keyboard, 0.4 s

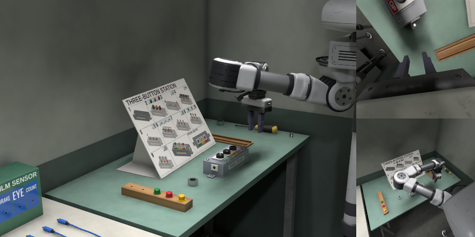R 287 570 1821, -1 100 -2, -68 1 74, 34. Camera 675, 0 28 96, 100 1 0

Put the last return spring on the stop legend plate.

> d78 f1 w88 i3 e7 l3
